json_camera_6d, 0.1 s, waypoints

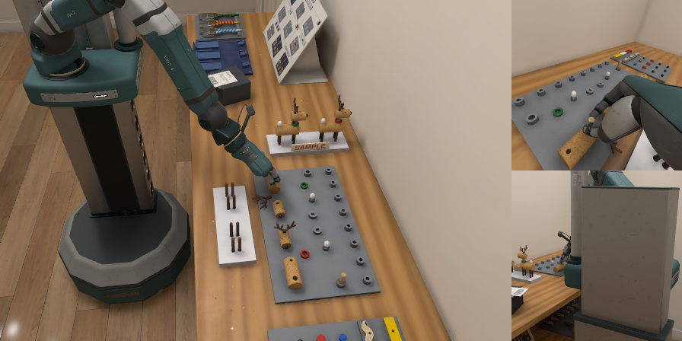R 50 16 1139, 46 44 77, 47 62 -63, 4, tips 15 32 124, 16 58 126, 7 43 70. Base. Camera 1707, 2 -71 -71
{"arm": {"position": [0.050, 0.016, 1.139], "rotation": [0.756, -0.651, -0.076, 0.470, 0.620, -0.629], "gripper": 0.004, "thumb": [0.015, 0.032, 0.124], "index": [0.016, 0.058, 0.126], "middle": [0.007, 0.043, 0.070]}, "base": [0.000, 0.000, 0.000]}

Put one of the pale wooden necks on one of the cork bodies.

{"arm": {"position": [0.051, 0.008, 1.131], "rotation": [0.762, -0.643, -0.083, 0.462, 0.629, -0.626], "gripper": 0.013, "thumb": [0.015, 0.027, 0.124], "index": [0.015, 0.066, 0.126], "middle": [0.007, 0.043, 0.071]}, "base": [-0.001, 0.000, 0.000]}
